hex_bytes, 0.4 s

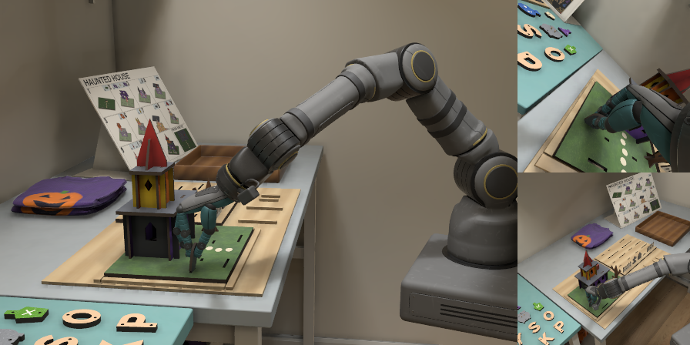R -108 360 971, -13 99 0, -96 -12 26, 0, tips 13 32 105, 18 43 106, 4 46 105. Base. Camera 415, 0 23 97, 100 1 0

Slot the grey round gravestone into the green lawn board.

80582E83895F7EB80FFFF800800800800800800800800800800800800
